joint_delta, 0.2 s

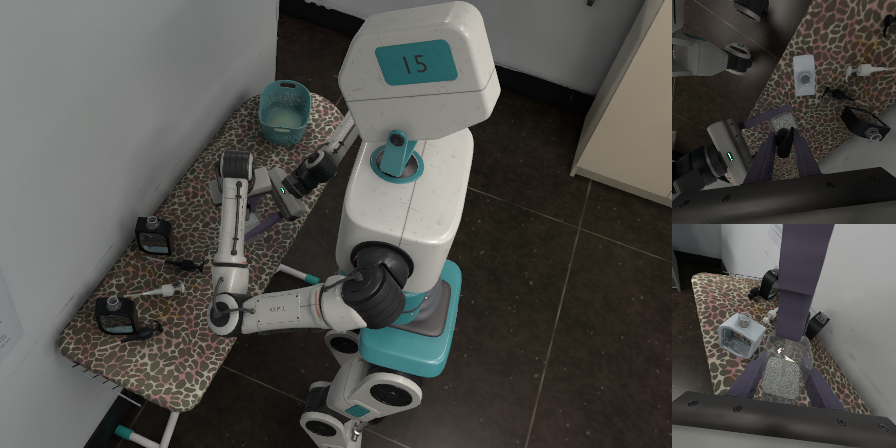R joints 36 59 -83 130 -3 -45 -136, 418 -108 811, 65 43 -62, 70 -66 28, 61. L joints 53 5 -57 102 55 -101 20, 399 -87 907, 6 -34 -94, 84 53 -14, 29. Torso joints 361. Base. Camera 48 920 2207, 8 -62 -78, -96 -25 10

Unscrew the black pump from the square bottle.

R499498499502495494497492 L500503498501502504772472 B500500500
